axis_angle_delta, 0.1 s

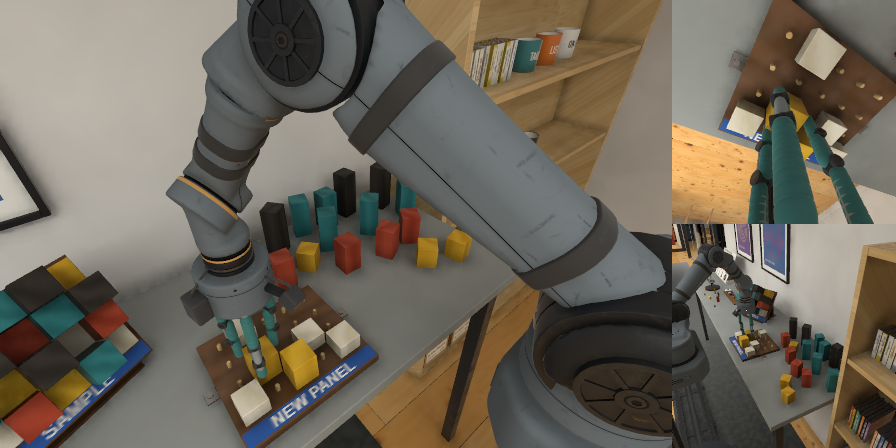R 455 298 66, 0 0 -100, 95 -33 0, 51. Base. Camera 89 398 557, 65 -49 -57, -63 -77 -5

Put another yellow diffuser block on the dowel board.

position: -0.1 0.0 -0.1; rotation: -0.38 0.90 -0.21 0.1; gripper: 3.2
base: 0.0 0.0 0.0
